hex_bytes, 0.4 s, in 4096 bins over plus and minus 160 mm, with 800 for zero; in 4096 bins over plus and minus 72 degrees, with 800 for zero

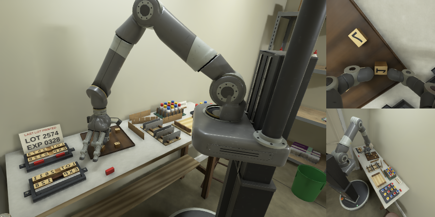R -275 541 749, -1 100 -6, -14 -6 -99, 24, tips 0 -25 158, 30 125 157, 0 23 160, -30 124 157. Base. Camera 571, 2 39 92, 100 -6 0

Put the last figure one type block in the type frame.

8007FE80C800800800E758008417FF8008008008007C8801800800800800800800
